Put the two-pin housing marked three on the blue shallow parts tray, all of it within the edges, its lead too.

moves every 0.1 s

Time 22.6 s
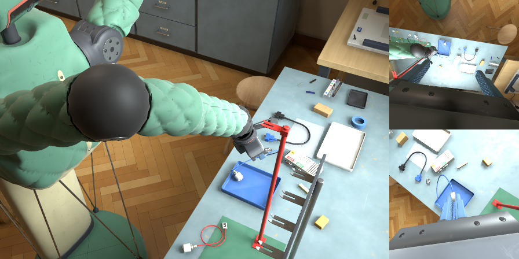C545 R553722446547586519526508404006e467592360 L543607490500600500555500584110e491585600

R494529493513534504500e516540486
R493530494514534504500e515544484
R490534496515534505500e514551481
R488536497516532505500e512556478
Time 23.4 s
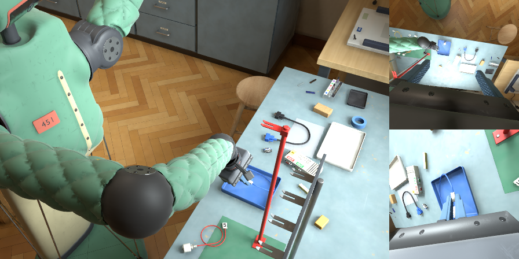C545 R545751444547588512440541431006e475632343 L543607490500600500555500584110e491585600

R480528513514526504500e500572482
R482524514513525504500e498577483
R486521514511521503500e495573488
R490517514508516503500e495566496
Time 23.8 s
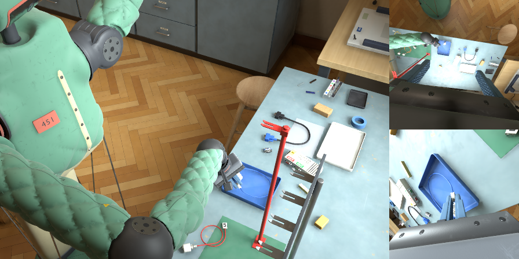C545 R538762450545588512419547464006e474660336 L543607490500600500555500584110e491585600

R492516513506512502500e493562498
R494512512505509501500e493555502
R495509509503506500500e493544502
R497505506502504500500e495531503
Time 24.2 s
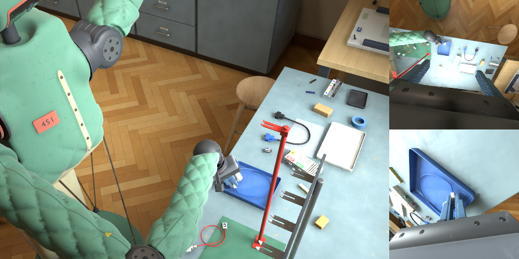C545 R536768455545589512414546479006e471682335 L543607490500600500555500584110e491586601

Re498516503
R499499501
R498499500500500500500
hold
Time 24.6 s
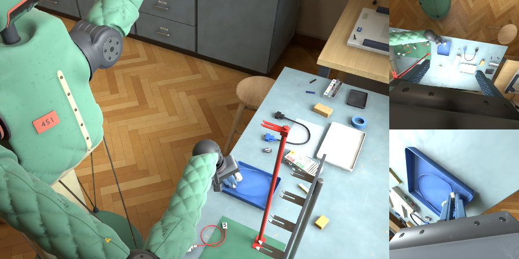C545 R535769456545589512413546481006e470685335 L543607490500600500555500584110e491585600

R499499500500500501513
hold
R499499499500500500500
R498500499
